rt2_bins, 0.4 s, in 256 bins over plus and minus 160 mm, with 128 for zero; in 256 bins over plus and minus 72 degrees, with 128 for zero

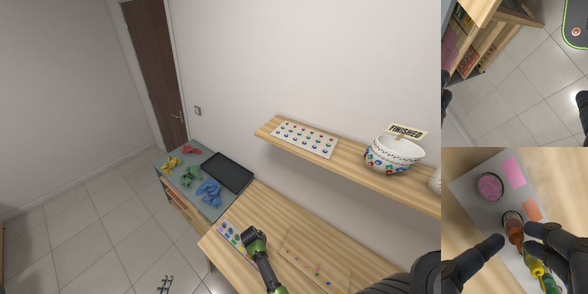R 374 -198 863, -4 9 -100, -38 92 10, 20, tips 0 -19 145, 12 18 146, -12 18 146. L 166 212 1011, 48 -5 -88, -87 8 -48, 126, tips 0 75 145, 12 -74 147, -12 -74 147. Base. Camera 115 -3 1845, 76 -3 -65, -4 -100 0

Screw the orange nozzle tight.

0 128 130 129 128 128 201 215 128 128 128 128 128 128 128 128 128 128 128 128 128 128 128 0 128 128 128 128 128 128 128 128 128 128 128 128
